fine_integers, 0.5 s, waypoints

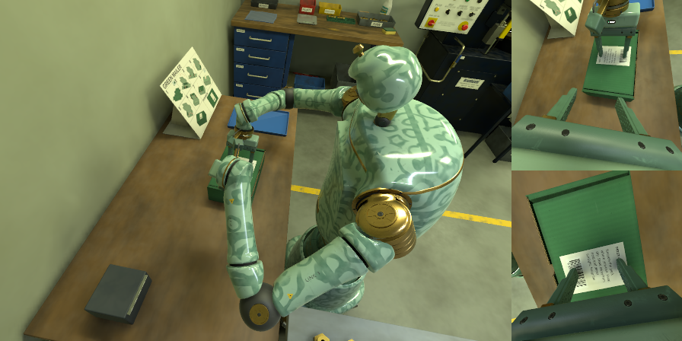R 468 -121 893, 4 20 -98, 100 -7 3, 70. L 476 57 1005, 25 -59 -77, -94 6 -35, 70. Base. Camera 345 560 1609, 6 -67 -74, -98 -16 7
46825,-12124,89270,-22020,-20558,-2498,7009,47577,5672,100500,17813,-21283,9609,7022,0,0,0

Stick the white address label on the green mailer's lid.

46787,-12108,88228,-21902,-20415,-2189,7029,48885,7129,100995,17814,-21280,9605,7022,13,-1,1
